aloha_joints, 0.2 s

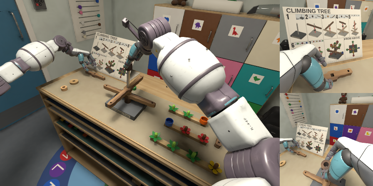R joints 129 32 -69 96 -103 68 -111, 824 68 282, -7 53 -85, 99 12 0, 19, tips 21 30 153, 23 83 154, 9 55 79. L joints 111 48 -55 48 100 -66 -2, 974 489 74, -3 -53 -85, -100 4 0, 32, tips 21 -22 153, 22 -95 155, 9 -54 92. Torso joints 271. Base. Camera 277 -255 572, 73 34 -59, 46 -88 7
[1.944, 0.846, -0.959, 0.830, 1.750, -1.157, -0.035, 0.27, 0.021, -0.022, 0.153, 0.022, -0.095, 0.155, 0.009, -0.054, 0.092, 2.259, 0.558, -1.208, 1.674, -1.801, 1.189, -1.930, 0.16, 0.021, 0.030, 0.153, 0.023, 0.083, 0.154, 0.009, 0.055, 0.079, 0.271, 0.000, 0.000, 0.000]

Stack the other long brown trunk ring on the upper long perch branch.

[1.944, 0.846, -0.959, 0.829, 1.750, -1.157, -0.035, 0.27, 0.021, -0.022, 0.153, 0.022, -0.094, 0.155, 0.009, -0.054, 0.093, 2.230, 0.568, -1.217, 1.693, -1.825, 1.168, -1.922, 0.03, 0.021, 0.039, 0.151, 0.024, 0.074, 0.153, 0.009, 0.056, 0.079, 0.271, 0.000, 0.000, 0.000]
